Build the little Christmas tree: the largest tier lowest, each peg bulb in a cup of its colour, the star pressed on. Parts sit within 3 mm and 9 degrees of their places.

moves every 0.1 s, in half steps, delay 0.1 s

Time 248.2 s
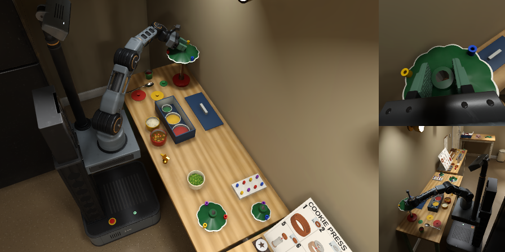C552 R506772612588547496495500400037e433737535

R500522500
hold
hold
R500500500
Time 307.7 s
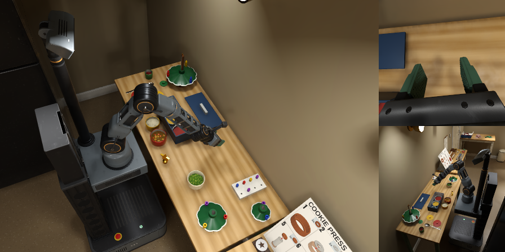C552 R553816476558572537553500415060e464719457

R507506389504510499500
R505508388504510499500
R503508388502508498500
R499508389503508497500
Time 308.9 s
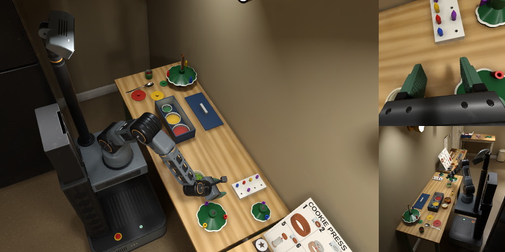C552 R550820406568565533541503409060e467728426

R481508401500500492500
R482506416500498492500
R484506433499498494500
R490504463
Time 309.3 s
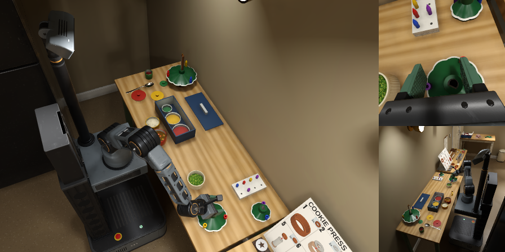C552 R546822387572561534542501409060e465734414

R497502487
hold
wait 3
R500498502
hold
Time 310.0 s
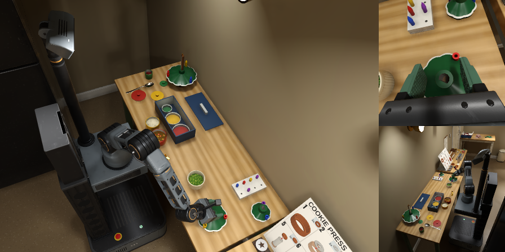C552 R545822384572560534542500409060e465735412

hold
hold
R500510502
R500522502
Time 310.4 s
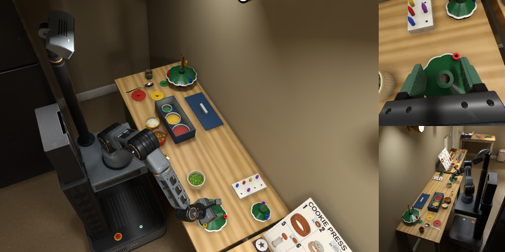C552 R545822384572560534542500409060e465735412

R500530502
R500530500
R500528502
R500524500
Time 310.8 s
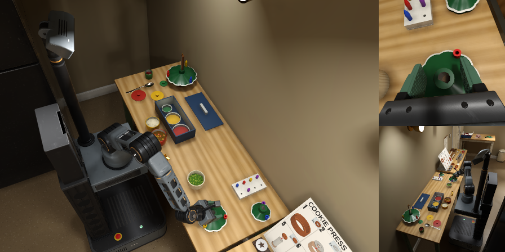C552 R545828384572560534542500409060e467738410

R500514500
hold
hold
R500498500500500500467
hold
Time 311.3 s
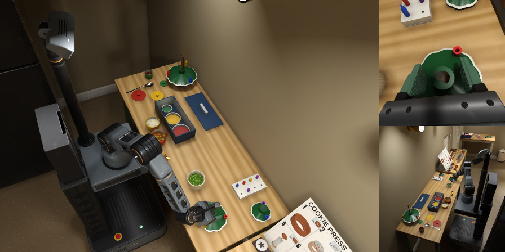C552 R545830384572560534542500409060e468740409

hold
hold
hold
hold
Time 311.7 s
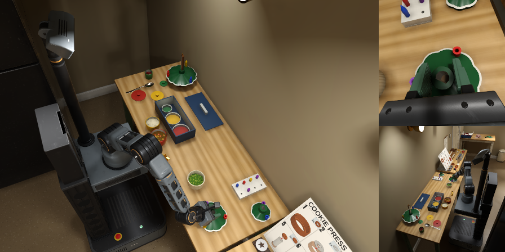C552 R545830384572560534542500409038e467740409

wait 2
R501486504
R502472511
R504456526498502500500
R507450543
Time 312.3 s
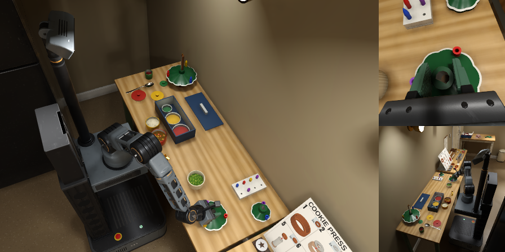C552 R545828385572560533542500409037e467738411

R511446562496502501500
R511448578496504501500
R512450593496504501500
R511454597496502501500
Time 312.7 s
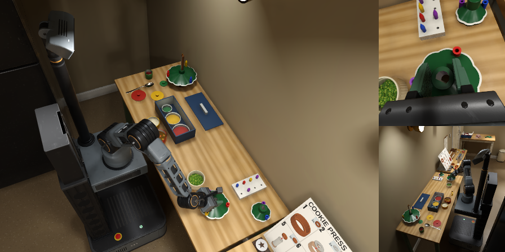C552 R547817397573562530540498408037e464728421

R510456599494500501500
R508458600494498499500
R505460604495496497500
R506464602497496497500
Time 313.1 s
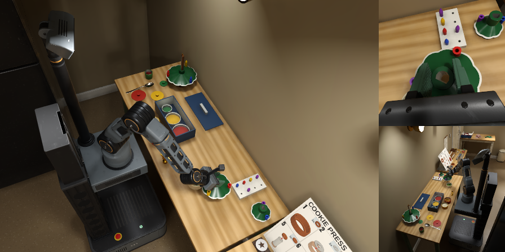C552 R549808418573563527539494408037e459719434

R504464601497494497500
R503464605497494497500
R499466604497492497500
R496468606497492497500
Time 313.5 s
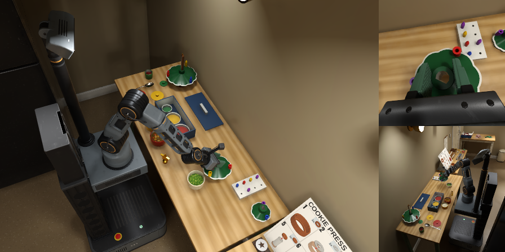C552 R550801439573562528542491410037e453714445

R495468605497492497500
R492468607497490495500
R488470606499490496500
R486472606499490496500
